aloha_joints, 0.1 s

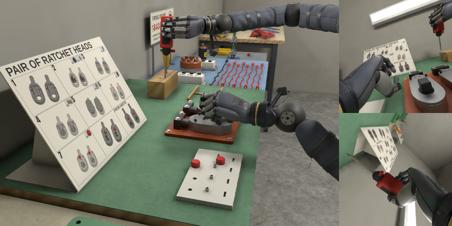R joints 91 52 -95 91 33 8 -34, 719 -158 262, 99 16 0, -16 99 -1, 35, tips 18 20 124, 21 71 125, 4 70 125, -12 69 122, -28 87 110. L joints -7 10 -14 132 -9 -38 36, 514 128 84, 72 -33 -61, -69 -18 -70, 5, tips 18 -32 107, 18 -62 108, 7 -43 74, -10 -40 66, -21 -39 60. Torso joints 682. Base. Camera 366 967 422, 27 -89 -37, -96 -29 0
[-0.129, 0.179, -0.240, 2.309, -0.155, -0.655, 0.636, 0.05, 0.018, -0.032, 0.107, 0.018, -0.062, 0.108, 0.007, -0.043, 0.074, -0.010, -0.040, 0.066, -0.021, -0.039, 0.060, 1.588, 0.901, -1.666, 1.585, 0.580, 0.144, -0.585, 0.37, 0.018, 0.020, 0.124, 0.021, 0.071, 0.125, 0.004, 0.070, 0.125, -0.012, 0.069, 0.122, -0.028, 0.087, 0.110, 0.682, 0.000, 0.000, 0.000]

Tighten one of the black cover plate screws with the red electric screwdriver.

[-0.131, 0.180, -0.239, 2.311, -0.155, -0.655, 0.636, 0.05, 0.018, -0.032, 0.107, 0.018, -0.061, 0.108, 0.007, -0.043, 0.074, -0.010, -0.040, 0.066, -0.021, -0.039, 0.060, 1.609, 0.886, -1.686, 1.673, 0.564, 0.134, -0.566, 0.22, 0.018, 0.062, 0.107, 0.020, 0.048, 0.118, 0.005, 0.059, 0.121, -0.012, 0.063, 0.120, -0.028, 0.088, 0.110, 0.682, 0.000, 0.000, 0.000]
